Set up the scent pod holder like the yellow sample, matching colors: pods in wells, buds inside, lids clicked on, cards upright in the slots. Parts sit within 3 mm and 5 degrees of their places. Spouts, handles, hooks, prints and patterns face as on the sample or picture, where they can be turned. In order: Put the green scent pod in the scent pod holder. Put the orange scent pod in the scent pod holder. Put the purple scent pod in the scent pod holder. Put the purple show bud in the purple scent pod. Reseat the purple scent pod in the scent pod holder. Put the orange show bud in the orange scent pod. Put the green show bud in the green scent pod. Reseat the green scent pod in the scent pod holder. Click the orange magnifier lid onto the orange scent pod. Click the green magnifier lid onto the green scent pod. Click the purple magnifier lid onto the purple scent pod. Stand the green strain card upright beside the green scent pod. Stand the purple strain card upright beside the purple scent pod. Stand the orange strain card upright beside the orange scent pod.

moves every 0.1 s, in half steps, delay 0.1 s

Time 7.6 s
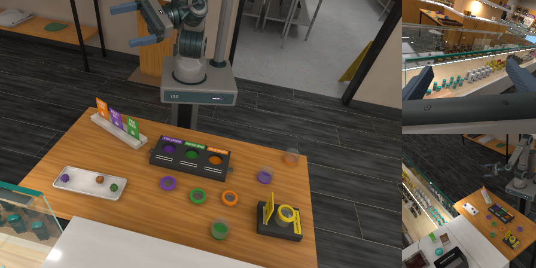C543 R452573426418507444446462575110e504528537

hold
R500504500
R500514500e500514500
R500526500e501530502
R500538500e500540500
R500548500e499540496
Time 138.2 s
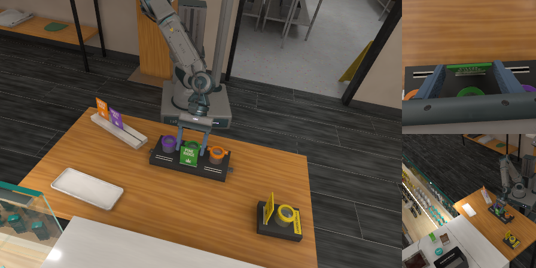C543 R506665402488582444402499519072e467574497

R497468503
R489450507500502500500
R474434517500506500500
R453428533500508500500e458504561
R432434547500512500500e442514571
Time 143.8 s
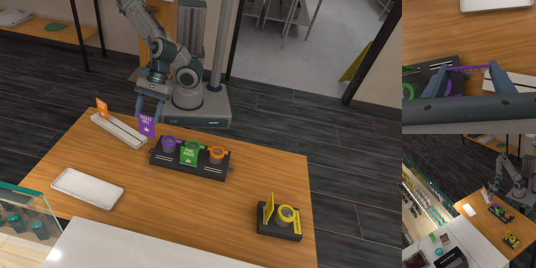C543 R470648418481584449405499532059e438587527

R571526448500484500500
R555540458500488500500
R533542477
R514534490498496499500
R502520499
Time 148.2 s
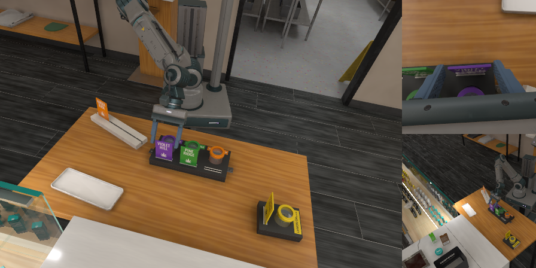C543 R484662407488582444402499519072e444584507

R477436521500504500500
R456428539500508500500
R436434556500512500500
R425452568500514500500
R420470573500516500500
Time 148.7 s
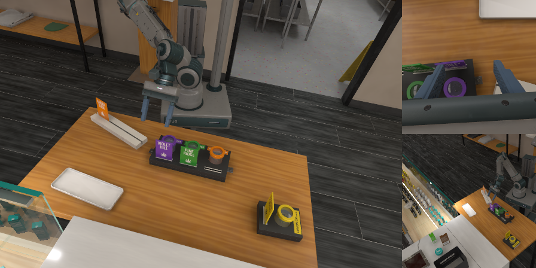C543 R474645417485582445403499525072e441585522

R417484576500516500500
R415494577500516500500
R413502577500516500500
R413508577502516499500
R415512577502516499500
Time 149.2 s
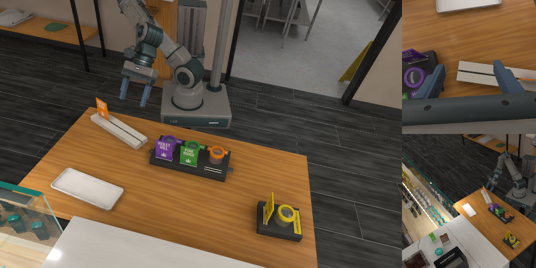C543 R451642437477582447408500539072e434596548

R417518576500516500500
R417524576501516502500
R418530574501516502500
R424536570500514500500
R439536558500512500500
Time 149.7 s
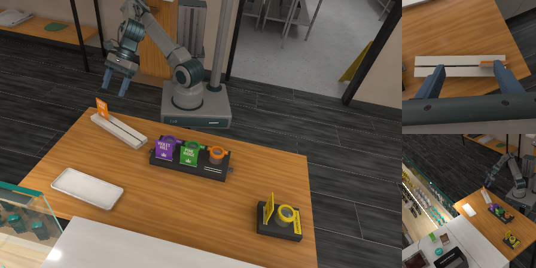C543 R429649458470582451415499552072e435610571

R456532539502508499500
R475528521502506499500
R488522509
R497514505
hold
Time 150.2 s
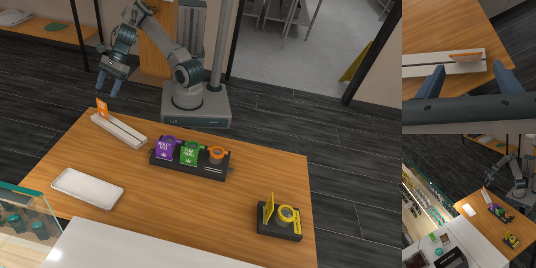C543 R420656465468582453418500557072e437618580

hold
hold
R495502491499500502500
R491506482
R489514474496500501500
R489524474497500503500
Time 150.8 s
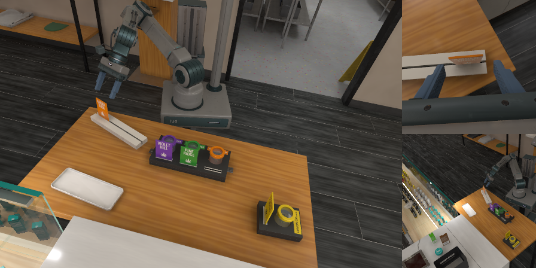C543 R419657464467582453418499557072e436617579

R492532479497500503500
R494536485
R496530493
R499520498
R502510499
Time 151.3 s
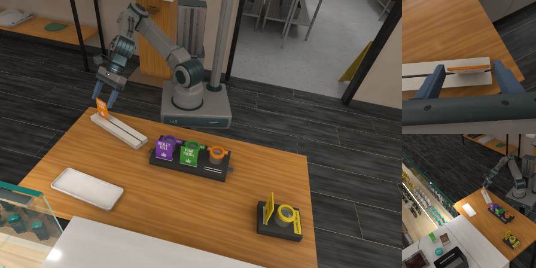C543 R417665459466580451418499557072e432619575

R500504500
hold
hold
R500500500500500500484
hold
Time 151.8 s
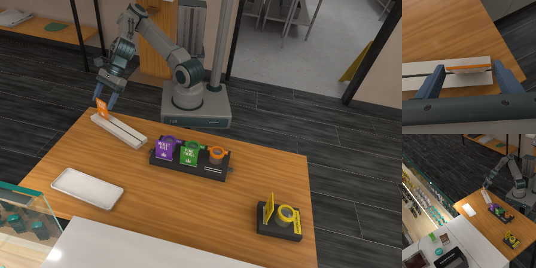C543 R417666459466580451418499557072e432619575

hold
hold
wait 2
R500488500
R502476501
R515462502500498500500
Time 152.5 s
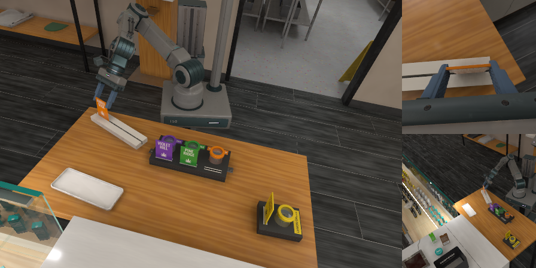C543 R417665459466580451418499557059e432619575

R532452502
R561450490500494500500
R586454475502492499500
R598460465502490499500
R601464460501490498500
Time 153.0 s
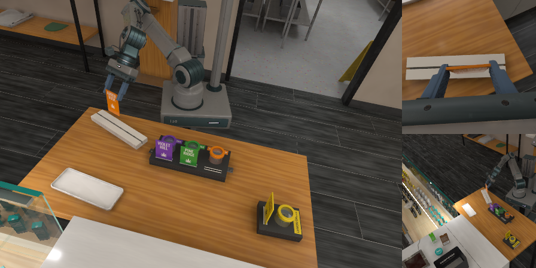C543 R432653456468580450415499553059e435611573

R603468458501490498500
R602472456502490499500
R602476454502490499500
R601478452501490498500
R601480450501490498500e529442422
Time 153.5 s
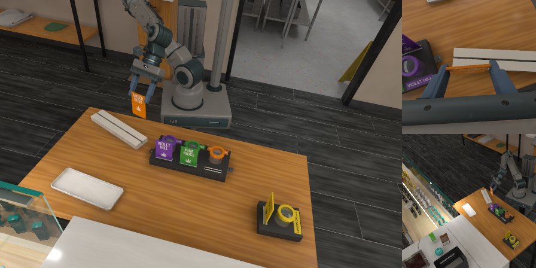C543 R459645444473582449411498545059e437596556

R601482450502490499500e539440423
R603484450502490499500e545444422
R602486448501490498500e550448423
R600490446501490498500e559450426
R599492445500490500500e568452428
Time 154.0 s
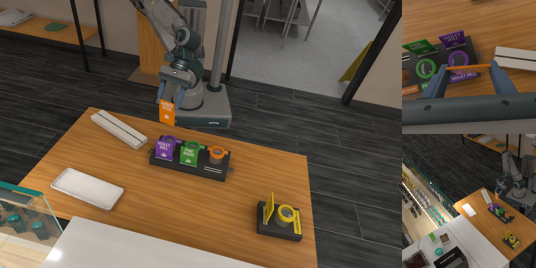C543 R487640430478583448407499537059e448580534

R599496445500490500500e577456432
R597502443501490498500e587460437
R594508440501490498500e600464442
R590512441502490499500e611468452
R567514455500492500500
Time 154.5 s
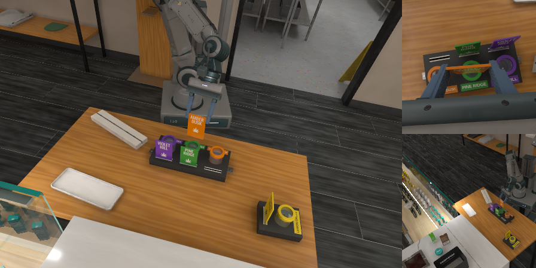C543 R513641415483584448404499529059e471569516

R539514469500494500500
R523514477
R523514477500496500500
R525512479
R523512477499498498500
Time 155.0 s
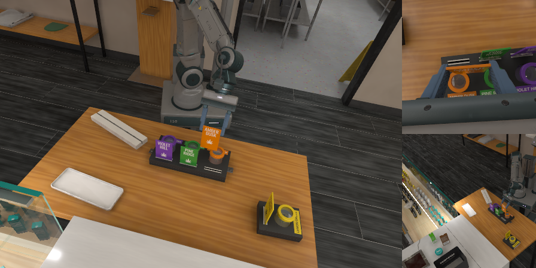C543 R523645407485584448403498525059e492565511

R525530469499496498500e468516434
R522552457502496499500e454526407
R517558462502496499500e474524420
R511546478
R502526493
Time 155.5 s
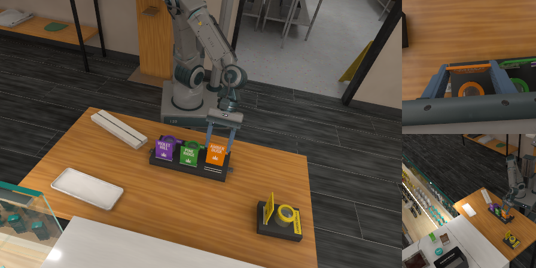C543 R529656398487585448402499522059e488569492

R498514499
hold
R500500500
hold
R500500500
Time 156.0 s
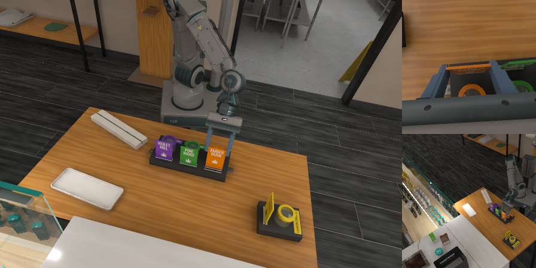C543 R528658398487585448402499522059e488570491

hold
R500502500498500501500
R499504498496500501500
R498504501496500501500
R498504501496500501500
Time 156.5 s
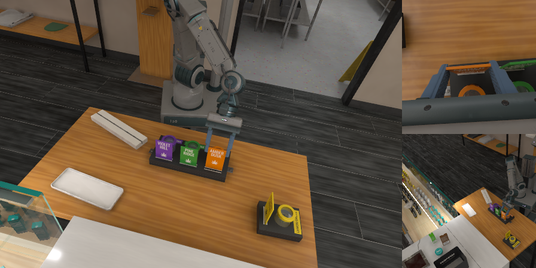C543 R528659398487584447402499522059e488570491

R498506499496500501500
R500510500
R500510500
R500510500
R500510500
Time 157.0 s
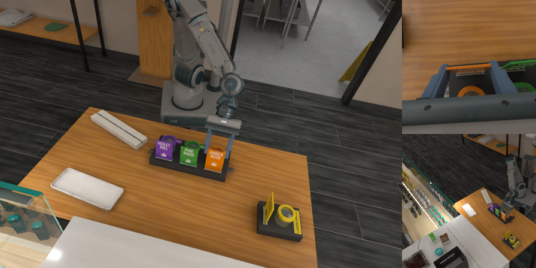C543 R528661398487582445402499522059e489570491

R500512500
R500512500
R500512500
R500510500
R500510500
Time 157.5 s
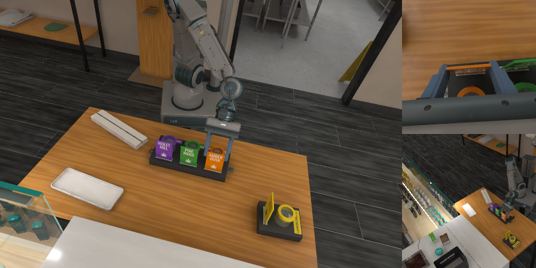C543 R528664398487582445402499522059e489571489

R500512500
R500500500
hold
hold
hold
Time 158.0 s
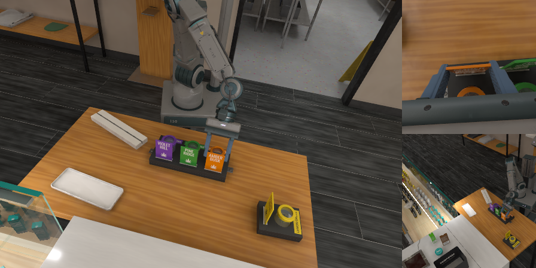C543 R528664397487582445402499522059e489571489

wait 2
R500500500500496500500
R500502500500494500500
hold
R498502501500498500500
hold
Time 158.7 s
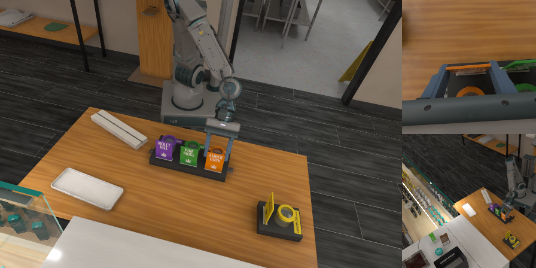C543 R528664398488582444402499520059e489570489

hold
R500502500502498499513
hold
R499500498500498500500
hold
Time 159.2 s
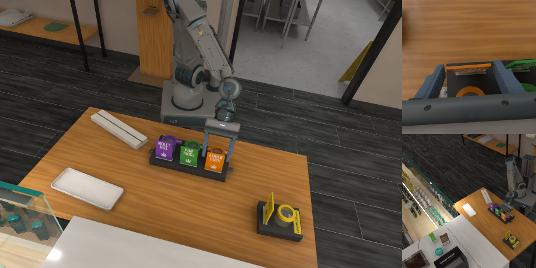C543 R528665397489582444402499519072e489570489

R500498500
R501492502
R499482502
R497466505
R494452510
R485438523
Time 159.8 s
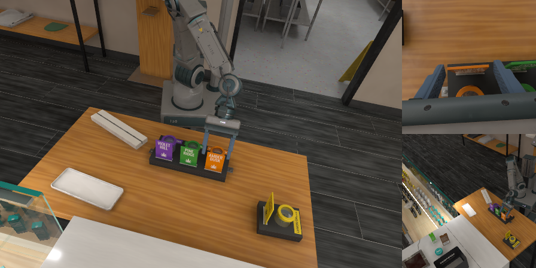C543 R528661398489582444402499519072e489569493

R476432533
R475448540e588476605
R479470537502500501500e621488598
R478476535e611502582
R480476532
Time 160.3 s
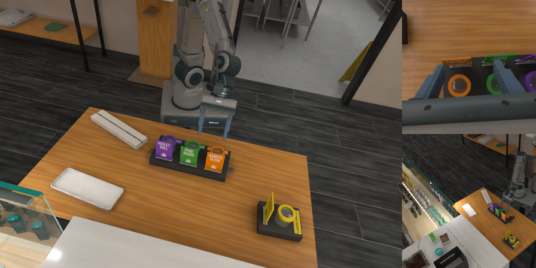C543 R522646407488583445402498519072e513564521

R478482533
R482492526500500500500
R488496518
R492498510
R497500503500500500500
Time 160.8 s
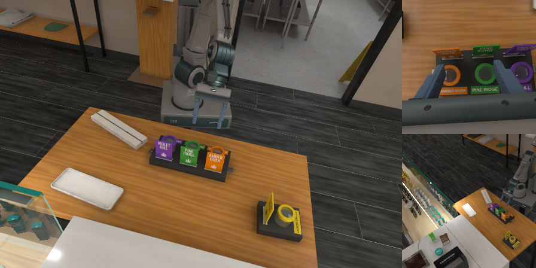C543 R518643413488582444402499519072e518565529

hold
hold
hold
hold
hold
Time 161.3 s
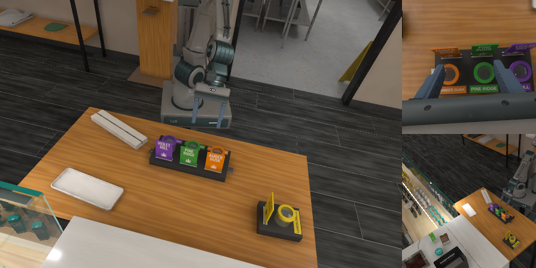C543 R517643414488582444402499519072e518565529

hold
hold
hold
hold
hold
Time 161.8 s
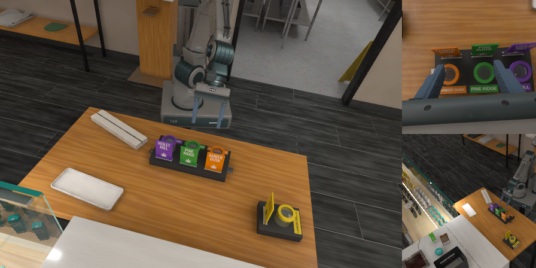C543 R517643414488582444402499519072e518565529

done
